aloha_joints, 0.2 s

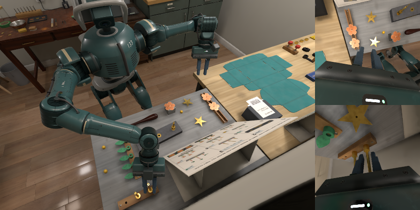R joints 105 24 -119 75 -110 73 -83, 649 -229 60, 47 -39 -79, 64 77 0, 22. L joints 98 70 -70 116 -78 92 9, 420 273 192, 27 -22 -93, -63 -77 0, 22. Torso joints 287. Base. Camera 749 -252 694, -49 36 -79, 62 78 -2
[1.708, 1.230, -1.227, 2.029, -1.367, 1.611, 0.160, 0.20, 1.835, 0.414, -2.076, 1.314, -1.914, 1.270, -1.445, 0.20, 0.287, 0.000, 0.000, 0.000]

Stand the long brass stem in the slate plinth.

[1.708, 1.231, -1.227, 2.029, -1.367, 1.611, 0.160, 0.20, 1.831, 0.415, -2.082, 1.317, -1.927, 1.260, -1.442, 0.00, 0.287, 0.000, 0.000, 0.000]
